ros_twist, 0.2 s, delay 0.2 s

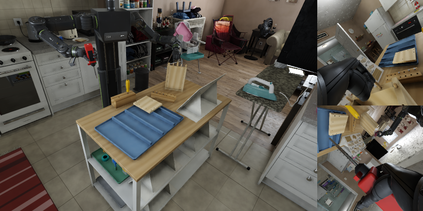R 515 -300 1236, 99 17 -1, -17 99 0, 30, tips 12 -1 106, 22 45 100, 4 38 100, -12 39 99, -24 48 90. L 417 395 1074, 25 -23 -94, -85 41 -33, 0, tips 18 -37 68, 15 -38 104, 5 -36 62, -8 -34 55, -19 -32 51. Base. Camera 1570 -584 1646, -66 49 -57, 55 83 7

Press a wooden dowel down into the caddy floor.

right_twist: {linear: {x: -0.002, y: -0.002, z: 0.001}, angular: {x: 0.00, y: 0.00, z: 0.00}}
right_gripper: {position: 0.015}
right_thumb: {thumb_x: 0.000, thumb_y: 0.000, thumb_z: 0.000}
right_index: {index_x: 0.000, index_y: 0.000, index_z: 0.000}
right_middle: {middle_x: 0.000, middle_y: 0.000, middle_z: 0.000}
right_ring: {ring_x: 0.000, ring_y: 0.000, ring_z: 0.000}
right_little: {little_x: 0.000, little_y: 0.000, little_z: 0.000}
left_twist: {linear: {x: 0.002, y: -0.002, z: -0.048}, angular: {x: 0.00, y: 0.00, z: 0.00}}
left_gripper: {position: 0.000}
left_thumb: {thumb_x: 0.000, thumb_y: 0.000, thumb_z: 0.000}
left_index: {index_x: 0.000, index_y: 0.000, index_z: 0.000}
left_middle: {middle_x: 0.000, middle_y: 0.000, middle_z: 0.000}
left_ring: {ring_x: 0.000, ring_y: 0.000, ring_z: 0.000}
left_little: {little_x: 0.000, little_y: 0.000, little_z: 0.000}
cmd_vel: {linear: {x: 0.000, y: 0.000}, angular: {z: 0.00}}
